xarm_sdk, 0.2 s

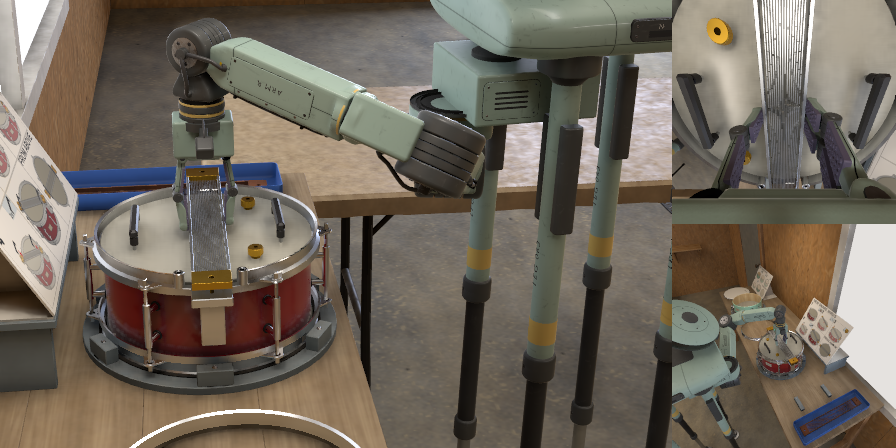R 632 98 1008, 0 0 -100, 99 -12 0, 51. Base. Camera 826 1581 1658, -23 -88 -41, -97 25 1
arm.set_servo_cartesian([632.1, 97.6, 1007.7, 179.9, 0.0, 83.4])
arm.set_gripper_position(363)
base.move(0.0, 0.0, 0.0)

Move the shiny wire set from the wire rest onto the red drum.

arm.set_servo_cartesian([632.1, 97.6, 998.7, 179.9, 0.0, 83.4])
arm.set_gripper_position(301)
